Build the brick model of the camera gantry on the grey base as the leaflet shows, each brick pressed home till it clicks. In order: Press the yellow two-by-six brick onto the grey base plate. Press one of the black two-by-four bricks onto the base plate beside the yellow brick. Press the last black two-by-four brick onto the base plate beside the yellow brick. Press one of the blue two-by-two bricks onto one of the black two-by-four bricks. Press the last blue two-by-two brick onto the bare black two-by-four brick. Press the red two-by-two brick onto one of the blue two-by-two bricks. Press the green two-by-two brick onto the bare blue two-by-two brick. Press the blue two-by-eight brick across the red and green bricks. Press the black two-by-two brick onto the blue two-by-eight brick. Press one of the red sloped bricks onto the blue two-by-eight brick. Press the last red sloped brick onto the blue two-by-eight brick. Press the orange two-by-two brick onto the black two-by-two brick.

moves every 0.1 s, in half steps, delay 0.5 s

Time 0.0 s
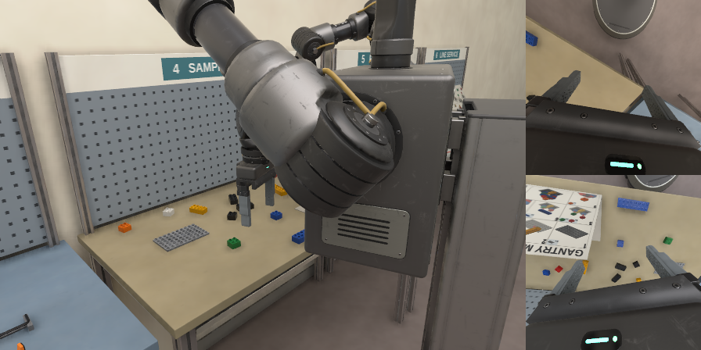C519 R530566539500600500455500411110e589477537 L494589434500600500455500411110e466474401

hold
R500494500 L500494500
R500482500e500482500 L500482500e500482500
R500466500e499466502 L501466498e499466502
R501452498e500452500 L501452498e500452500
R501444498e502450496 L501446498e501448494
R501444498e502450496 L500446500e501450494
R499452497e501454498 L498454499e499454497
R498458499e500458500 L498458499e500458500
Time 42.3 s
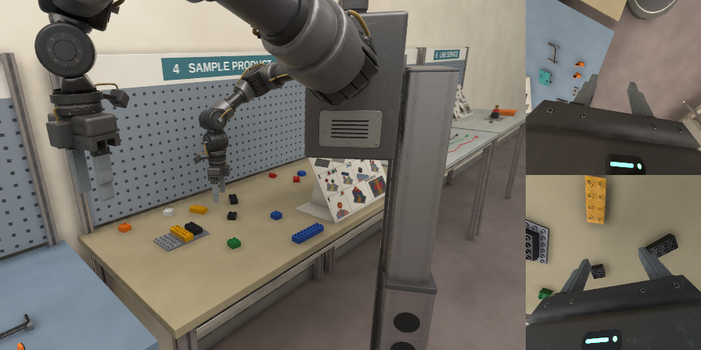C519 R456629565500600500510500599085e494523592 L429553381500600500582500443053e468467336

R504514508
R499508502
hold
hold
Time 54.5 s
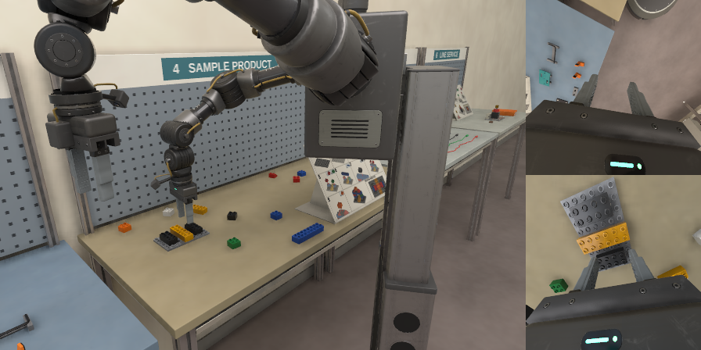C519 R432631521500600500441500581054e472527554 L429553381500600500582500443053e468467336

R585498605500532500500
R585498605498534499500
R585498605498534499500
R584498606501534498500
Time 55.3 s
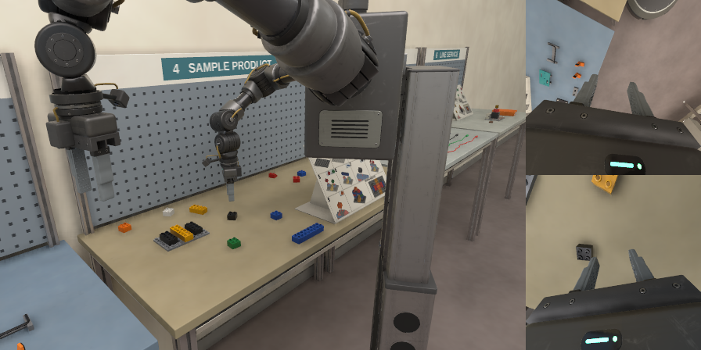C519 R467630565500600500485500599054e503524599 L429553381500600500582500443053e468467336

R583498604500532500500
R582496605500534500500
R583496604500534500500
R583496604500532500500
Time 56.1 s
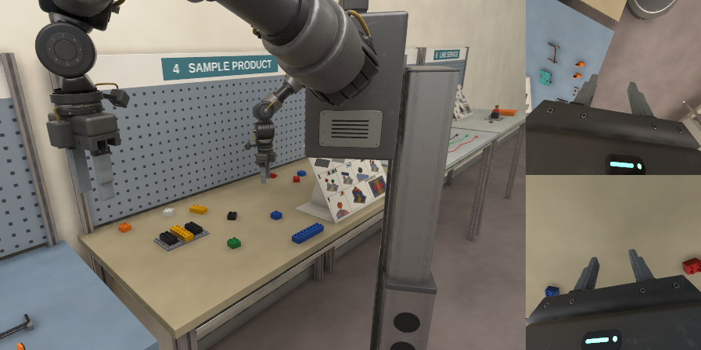C519 R501629608500600500533500595054e546518618 L430553381500600500582500443053e468467336

R583498604502532501500
R582498602500530500500
R575504594501522498500
R562512579501514498500
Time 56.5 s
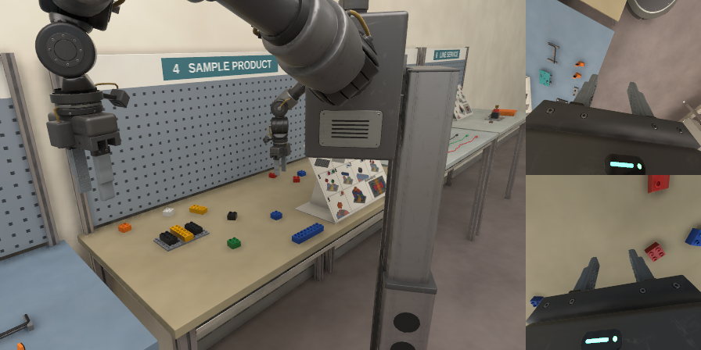C519 R519629630500600500554500584054e560515619 L430553381500600500582500443053e468467336

R538518551
R520518526
R507514508
R503508503
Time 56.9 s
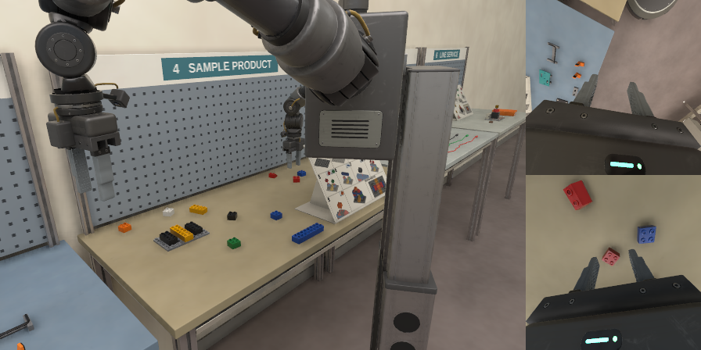C519 R536628652500600499572501569054e566515619 L430553381500600500582500443053e468467336

hold
hold
hold
hold
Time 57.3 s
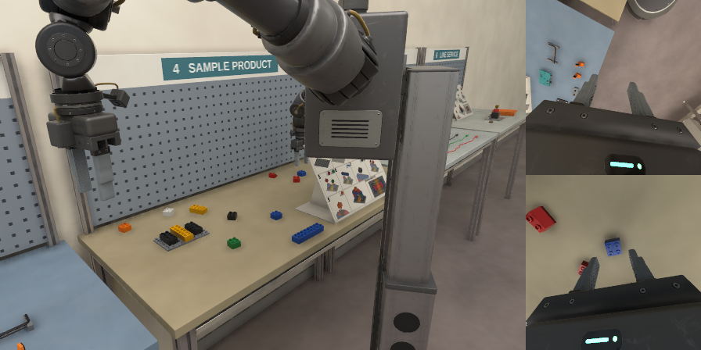C519 R545631664500600499576501565054e563520618 L429553381500600500582500443053e468467336

hold
R498514499500502500500e484504500
R496530499500504500500e478518495
R494540501
R500540500
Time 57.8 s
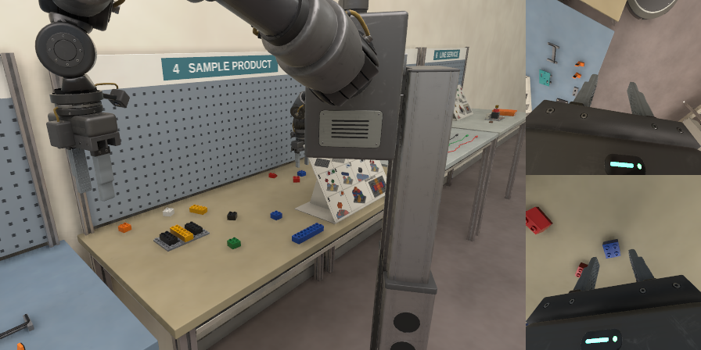C519 R545633664500600500576500565054e562521618 L429553381500600500582500443053e468467336

R500530500
R500518500502500501460
R502508501502500501460
R500504500502500501460
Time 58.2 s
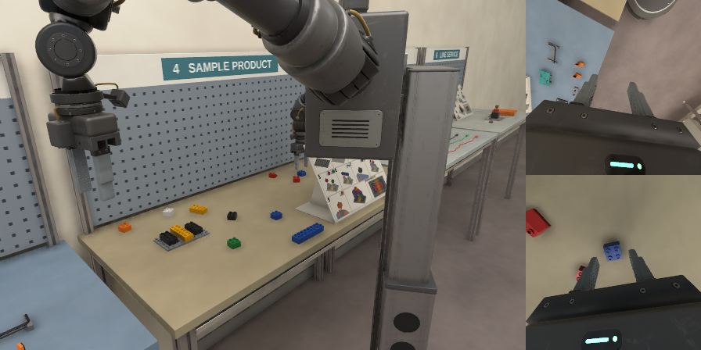C519 R544636664500600500577500564054e559522618 L430553381500600500582500443053e468467336

R500502500500500500500
R500502500500500500462
hold
R500498500
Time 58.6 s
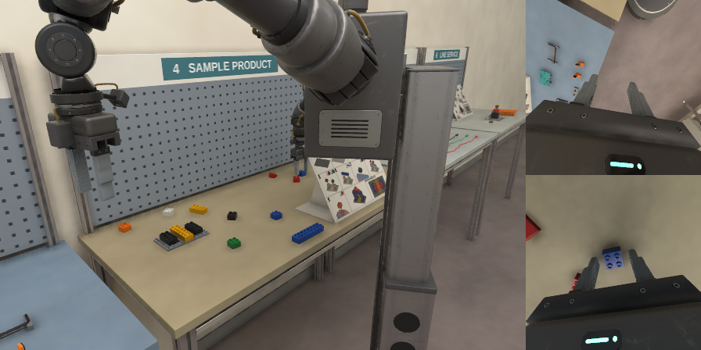C519 R544642664500600500577500563054e557528617 L429553381500600500582500443053e468467336

R500488500
R500476500
R500464500
R501458498
R500470497
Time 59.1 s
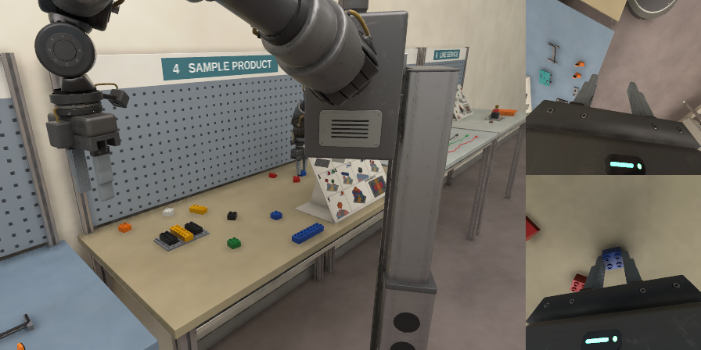C519 R544642664500600500577500564031e557529616 L429553381500600500582500443053e468467336

hold
hold
hold
hold
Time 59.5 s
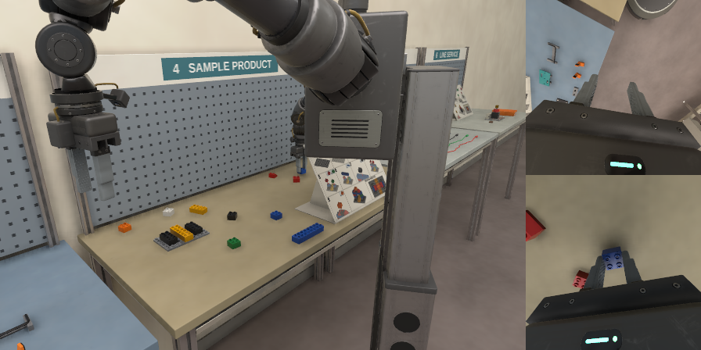C519 R544638664500600500577500564031e559525617 L429553381500600500582500443053e468467336

R497498495
R488496483
R473496463
R456496444
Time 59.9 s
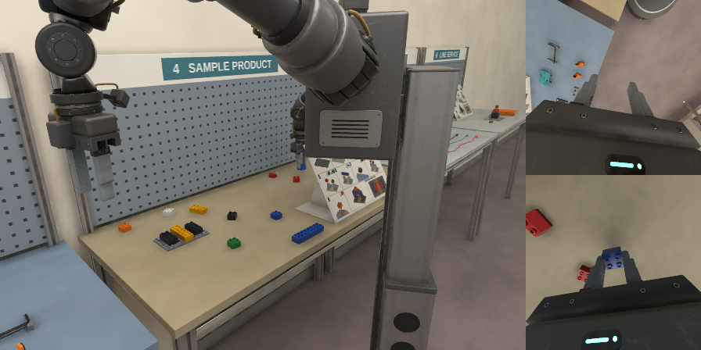C519 R544634664500600500577500564031e561522618 L430553381500600500582500443053e468467336

R439496422
R429494407498498499500
R424492400
R423492399
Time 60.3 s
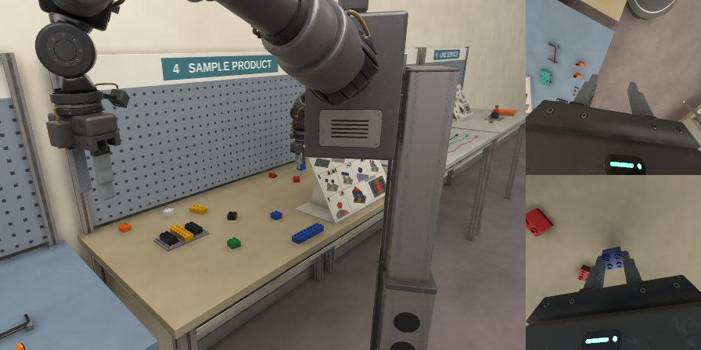C519 R543634663500600500577500564031e561521618 L429553381500600500582500443053e468467336

R423494399e469496500
R423496399500498500500e456500500
R421494400
R423494399498498499500
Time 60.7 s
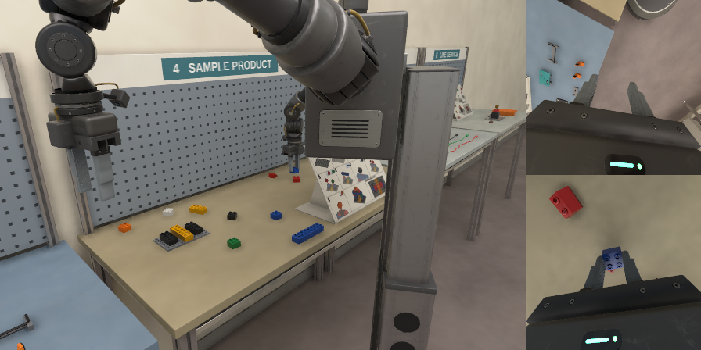C519 R532633648500600500577500564031e563517619 L430553381500600500582500443053e468467336

R423494399497498500500
R423494399
R424494400500498500500
R424494397
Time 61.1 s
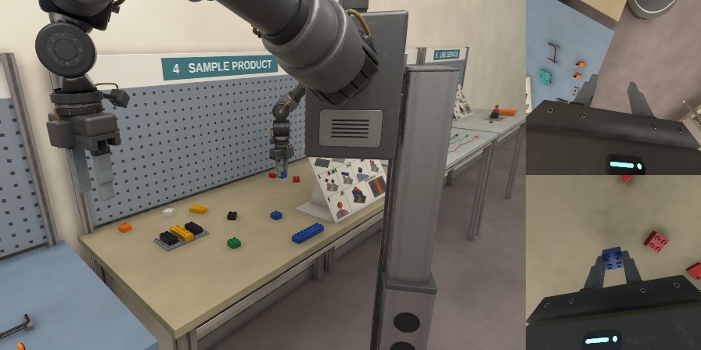C519 R516632627500600500576500565031e557517619 L430553381500600500582500443053e468467336

R422494396500498500500e403512470
R424494400e401512463
R423494399500498500500e400510458
R424496400500498500500
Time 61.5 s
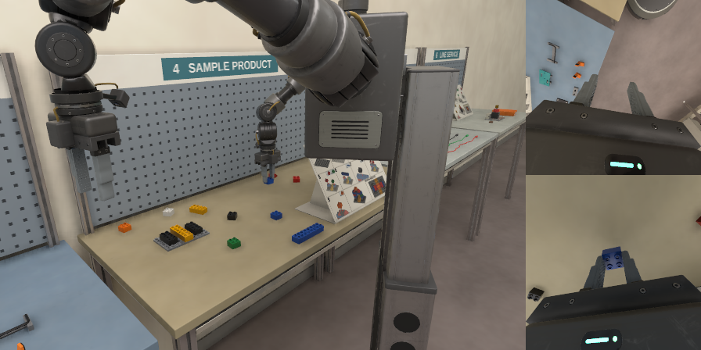C519 R500631606500600500576500565031e544519617 L429553381500600500582500443053e468467336

R423494399
R424492400500498500500
R423492399
R423494399500498500500
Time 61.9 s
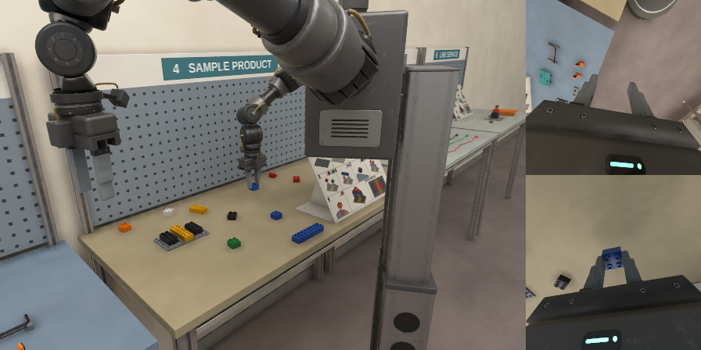C519 R484629585500600500575500566031e525522611 L429553381500600500582500443053e468467336

R424494400
R423494399499498502500e420500412
R423494399e425500406
R426494404
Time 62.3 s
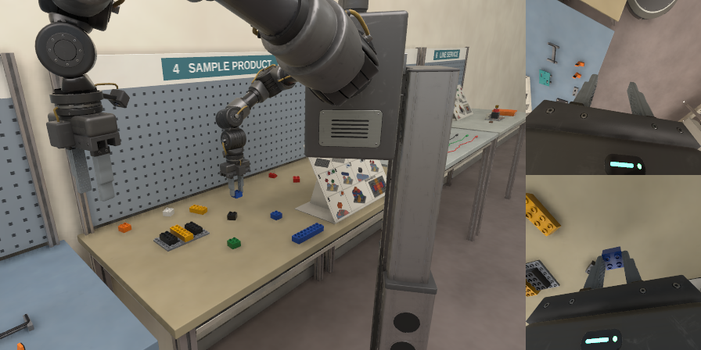C519 R469628564500600500574500567031e505526600 L429553381500600500582500443053e468467336

R437500413500498500500
R445508428
R462518449
R477526468
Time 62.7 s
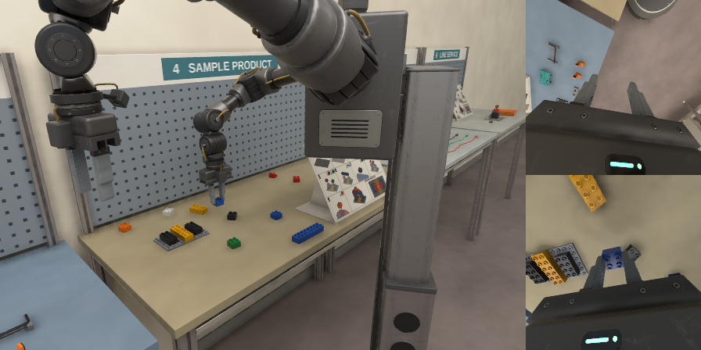C519 R453627543500600500573500568031e487527582 L429553381500600500582500443053e468467336

R490528487
R497524497
R500516503
R502510501
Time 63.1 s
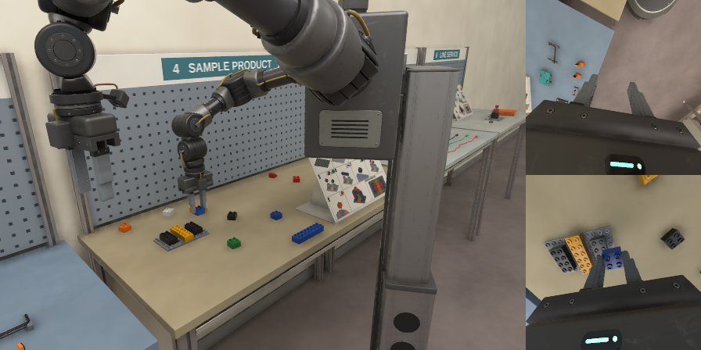C519 R439627525501600500572500569031e476529563 L429553381500600500582500443053e468467336

R500504500
R500502500
hold
hold
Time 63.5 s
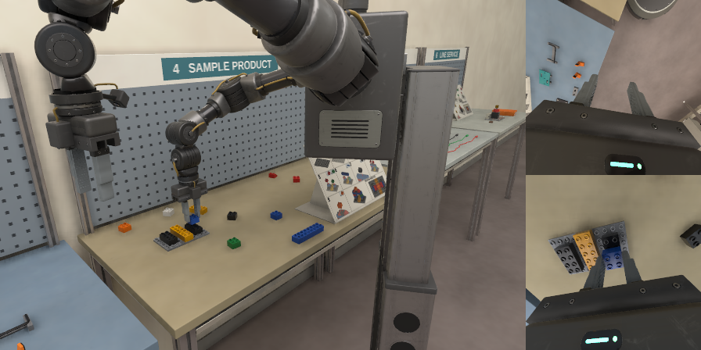C519 R436632520500600500572500569031e474533557 L429553381500600500582500443053e468467336

hold
hold
hold
hold
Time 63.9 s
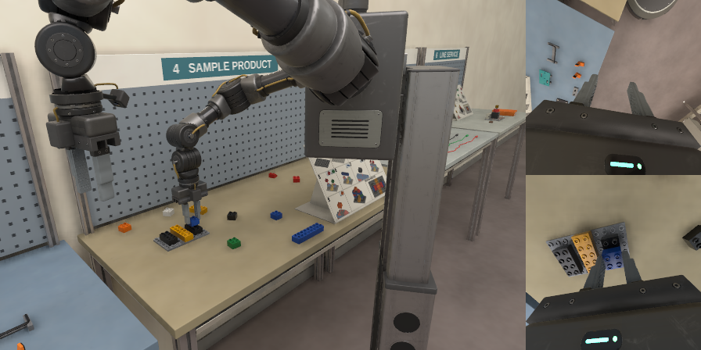C519 R436634520500600500572500569031e474534556 L429553381500600500582500443053e468467336

R500502500
hold
R500504500
R500504500
R503504500
R501506498
R500508500
R500516500
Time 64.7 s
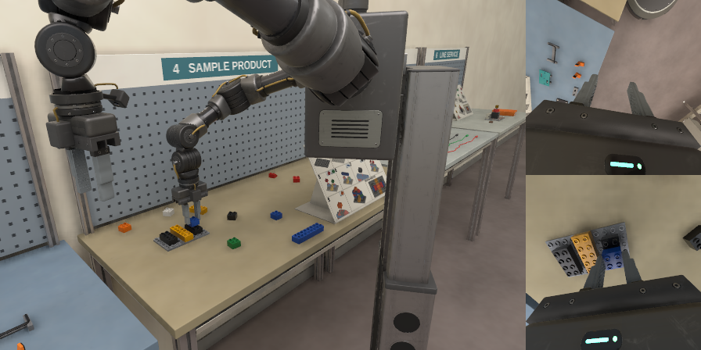C519 R436634520500600500572500569031e474534556 L429553381500600500582500443053e468467336

R500526500
R500526500
hold
R500516500
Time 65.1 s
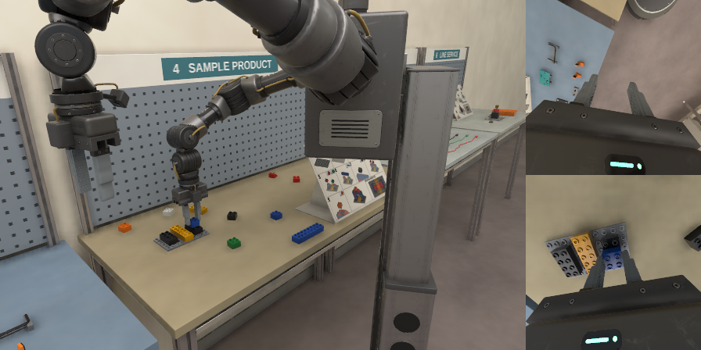C519 R436635520500600500572500569031e474534556 L430553381500600500582500443053e468467336

R500506500
R500500500
R500496500
R500494500
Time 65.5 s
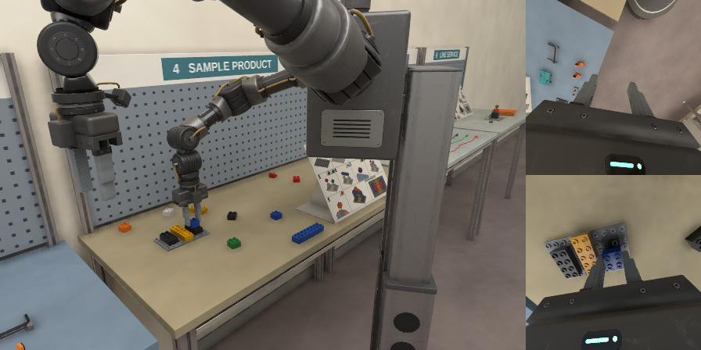C519 R436636520500600500572500569031e474535555 L430552380499600500582501443053e468467336

hold
hold
hold
hold
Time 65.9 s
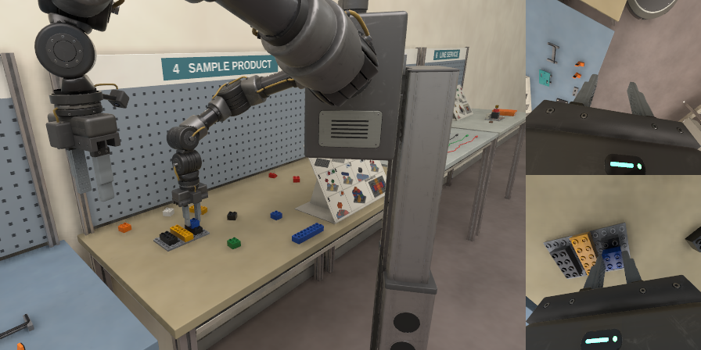C519 R436636520500600500572500569031e474535556 L429553381500600500582500443053e468467336

R502504501
R502508501500500500523
hold
R500500500
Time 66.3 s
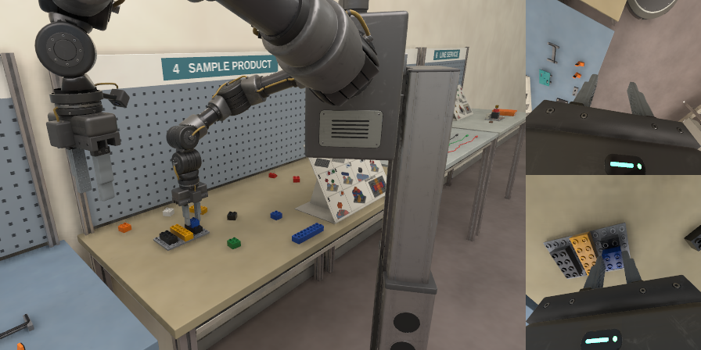C519 R436635520500600500572500569031e474535556 L430553381500600500582500443053e468467336

hold
hold
R500500500
hold
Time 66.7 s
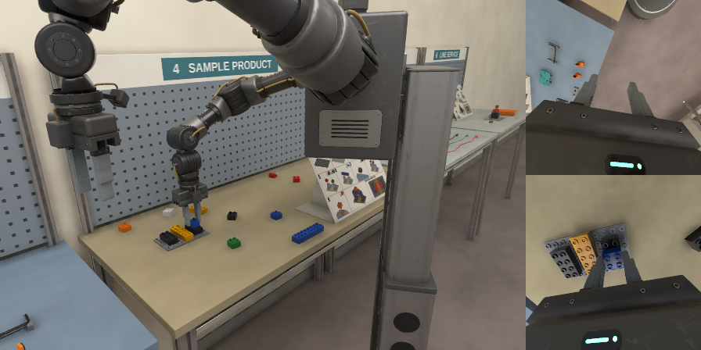C519 R436636520500600500572500569031e474535556 L429553381500600500582500443053e468467336

hold
hold
hold
R500488500
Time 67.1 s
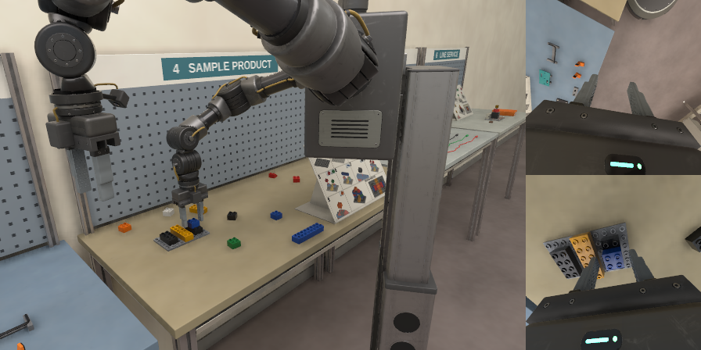C519 R436636520500600500572500569054e474535556 L429553381500600500582500443053e468467336

R502474501
R506462502
R518460507
R546466517
R575480525e528486567
R602492536e540494578
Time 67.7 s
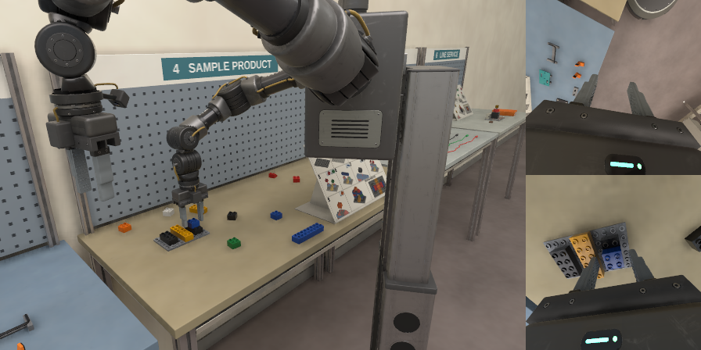C519 R436635520500600500572500569054e474535556 L429553381500600500582500443053e468467336

R618498542
R625502542
R624504541500502500500
R624506541
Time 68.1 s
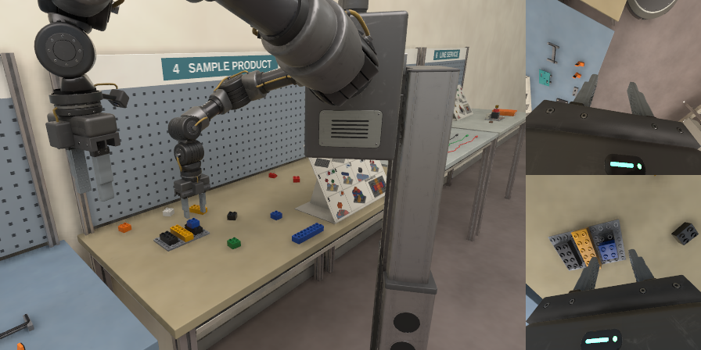C519 R440627522500600500572500569054e476530562 L429553381500600500582500443053e468467336

R624504541
R622504540e563506556
R621504541
R609510537
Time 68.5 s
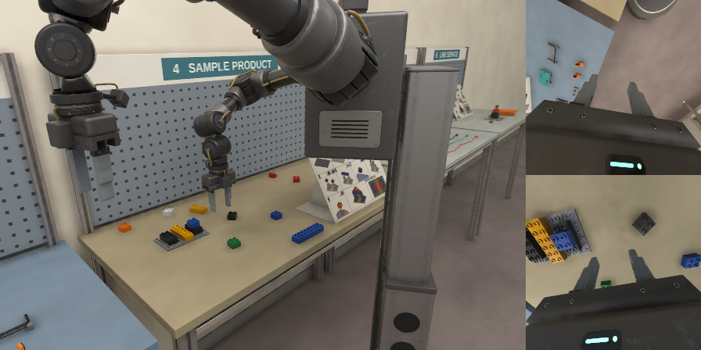C519 R463626530499600500572500569054e485530579 L429553381500600500582500443053e468467336

R593518531
R560522521
R530520511
R509514502
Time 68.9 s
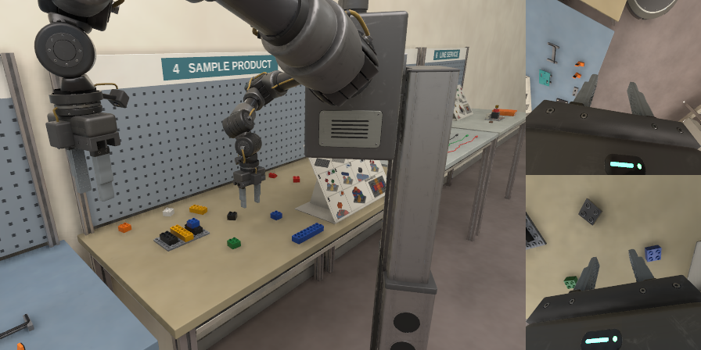C519 R488627538499600500573501568054e499532593 L429553381500600500582500443053e468467336

R503508500
hold
hold
R500500500
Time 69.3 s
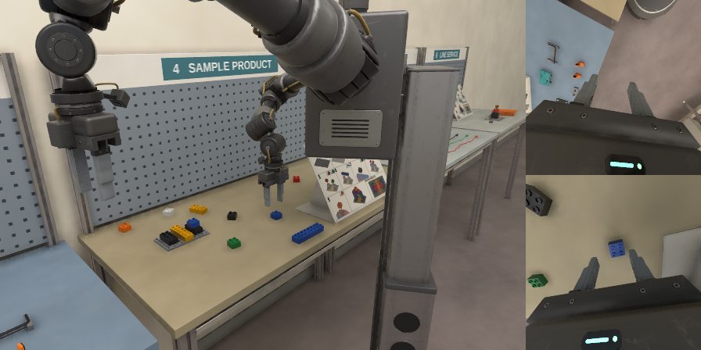C519 R507630545499600500573501568054e512536601 L430553381500600500582500443053e468467336

hold
hold
R498516499
R498530499
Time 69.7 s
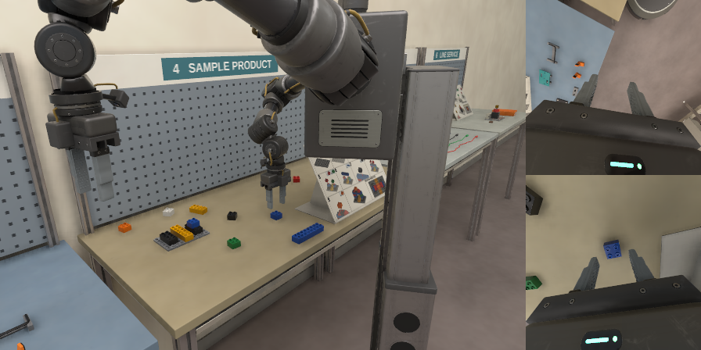C519 R508632545500600500573500568054e514537602 L429553381500600500582500443053e468467336

R500540500
R500538500
R501530498
R500518500500500500460
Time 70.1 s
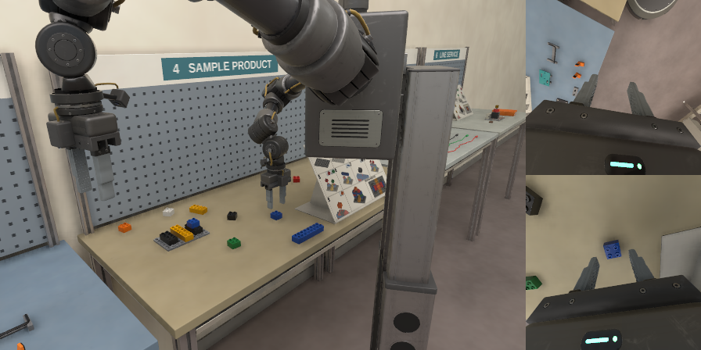C519 R508632545500600500573500568054e514537602 L430553381500600500582500443053e468467336

R500510500500500500460
R500506500500500500460
R500502500500500500463
hold
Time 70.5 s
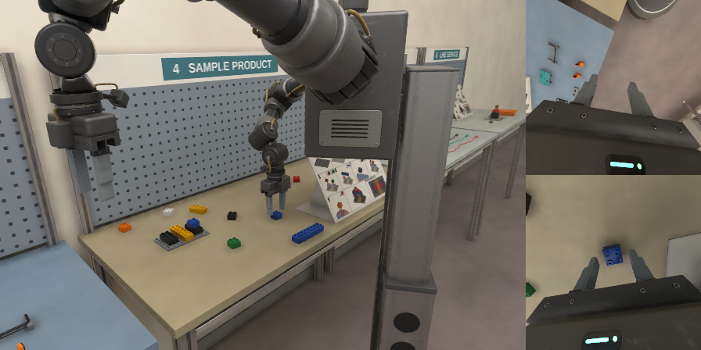C519 R508640545500600500573500568054e515542601 L429553381500600500582500443053e468467336

hold
R500500500
R500490500
R500476500
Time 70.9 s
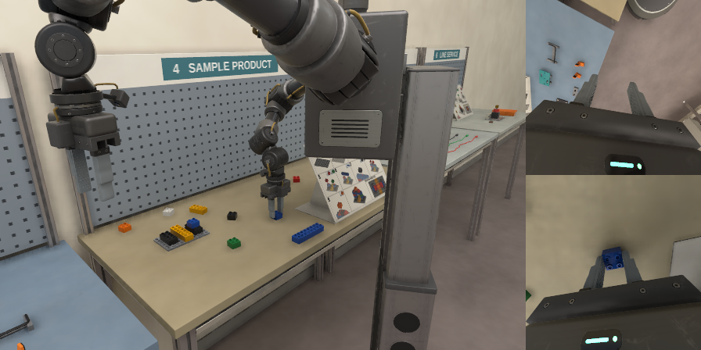C519 R508642545500600500573500568031e516543600 L429553381500600500582500443053e468467336

R500462500
R502460501
R500472500
hold
hold
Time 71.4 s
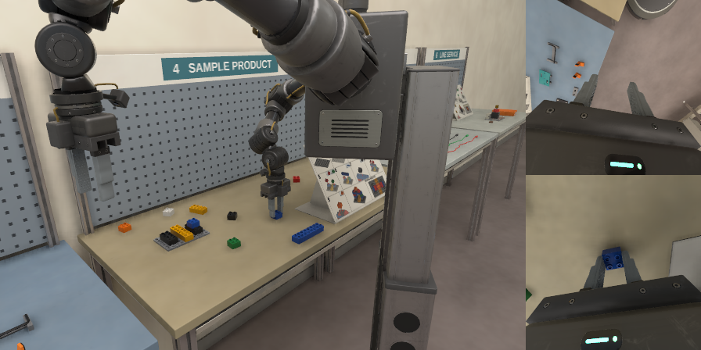C519 R508641545500600500573500568031e516543600 L429553381500600500582500443053e468467336

R500500500
hold
R497498497
R489498494e485494496
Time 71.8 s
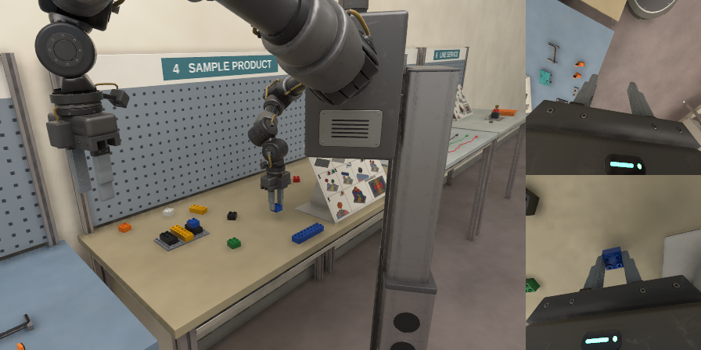C519 R508634545500600500573500568031e515539601 L430553381500600500582500443053e468467336

R472496487e469492485
R449494477
R425492465
R404490456
R391490450
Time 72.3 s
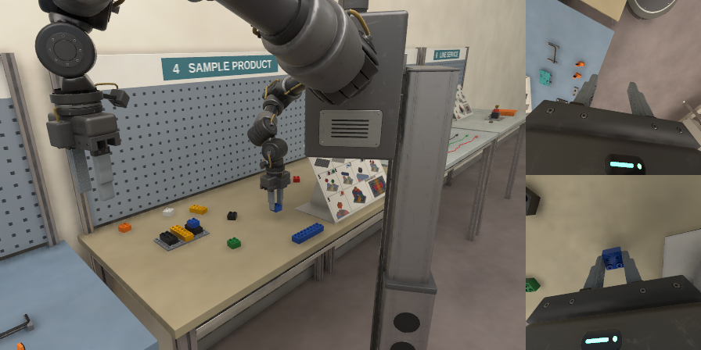C519 R507634545500600500573500568031e514539601 L430553381500600500582500443053e468467336

R387488449
R385488448
R387488449e434482429
R388488448
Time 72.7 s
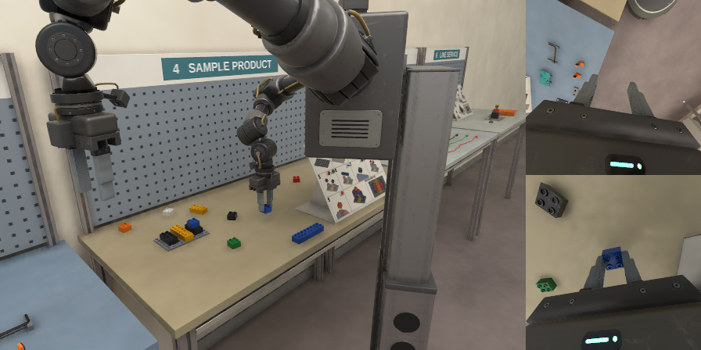C519 R496633539500600500573500568031e505538596 L430553381500600500582500443053e468467336

R388488448
R387488449
R387488449
R389490449
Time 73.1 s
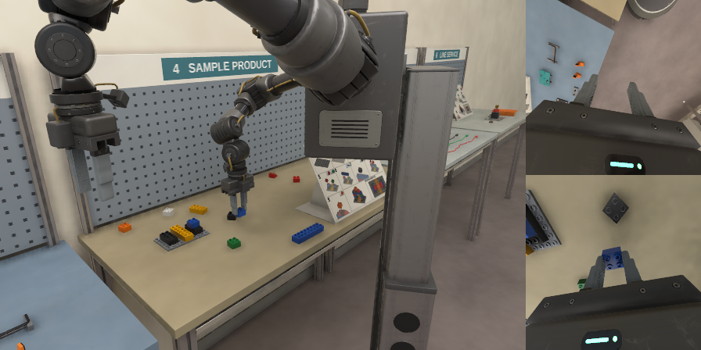C519 R472631529501600500573500568031e490536583 L429553381500600500582500443053e468467336

R389490449
R398492454
R411500461
R431510470
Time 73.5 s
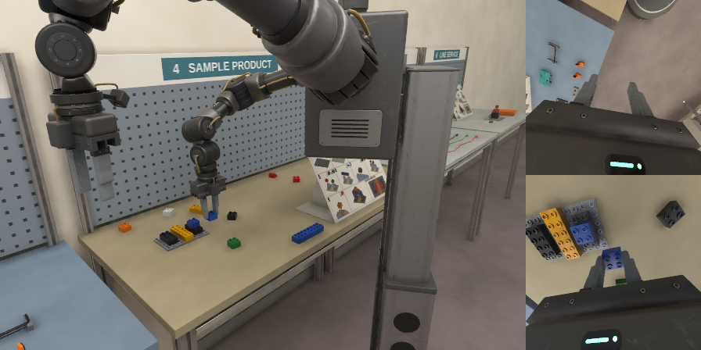C519 R449628518501600500573500568031e478532566 L429553381500600500582500443053e468467336

R455522482
R476528491
R491528498
R499522502
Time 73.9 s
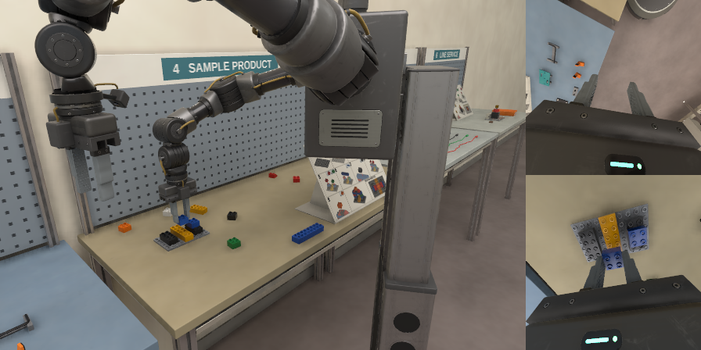C519 R427627508501600500573500568031e470531545 L429553381500600500582500443053e468467336

R502516504
R500508500
hold
R500500500
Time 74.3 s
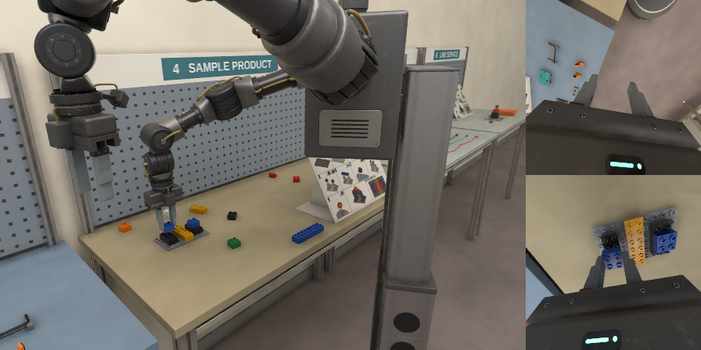C519 R418631504500600500573500569031e468533526 L429553381500600500582500443053e468467336

hold
hold
hold
hold
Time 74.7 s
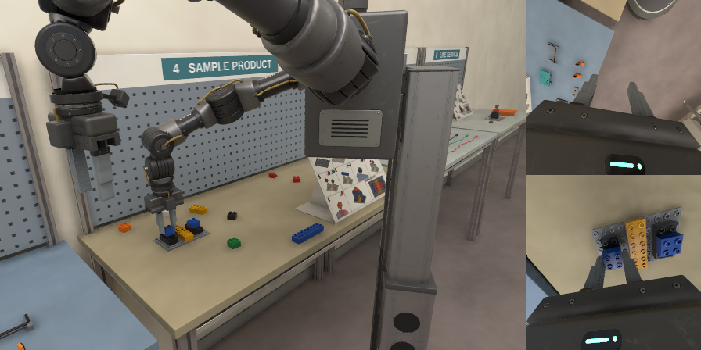C519 R418634504500600500573500569031e469536523 L429553381500600500582500443053e468467336

hold
R500502500500498500500
hold
R501504498
hold
R500504500
R499504502
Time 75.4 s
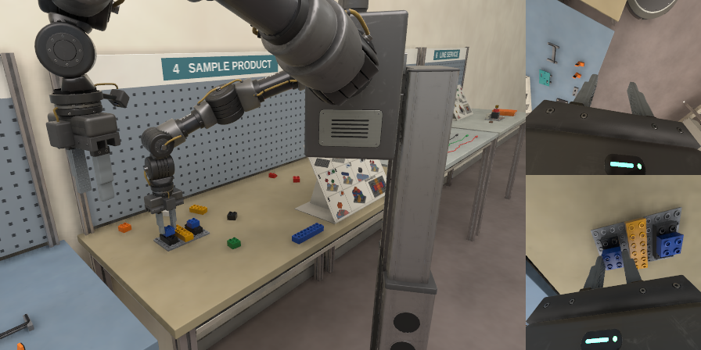C519 R418634504500600500573500569031e469536523 L429553381500600500582500443053e468467336

R502506501
R502508501
R502516501
R502524501
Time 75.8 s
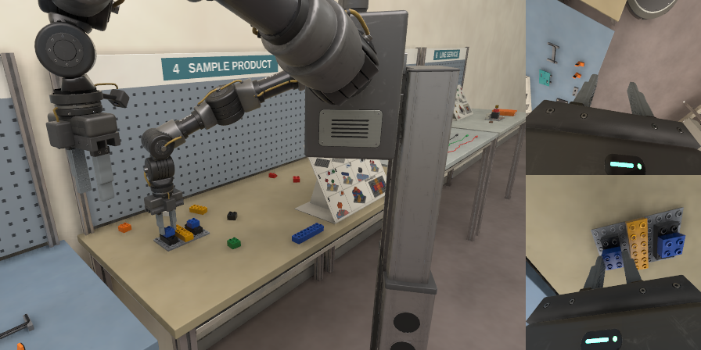C519 R418634504500600500572500569031e469536522 L429553381500600500582500443053e468467336

R502524501
hold
R502516501
R502506501
